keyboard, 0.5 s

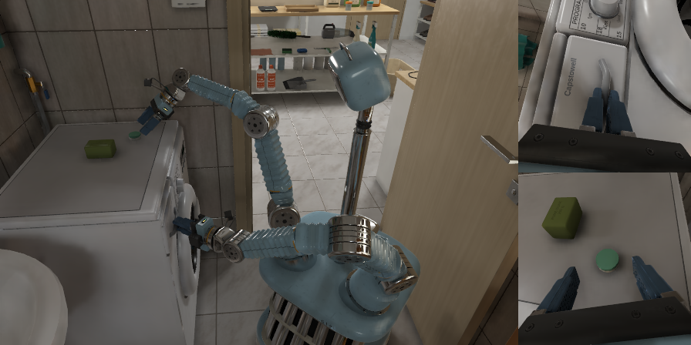R -418 571 1173, -70 66 -27, -36 0 93, 81. L -246 739 832, -86 8 51, 7 100 -3, 12. Camera 1469, 0 55 83, 100 0 0

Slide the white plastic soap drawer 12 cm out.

R> r1 L> d21 w2 x11
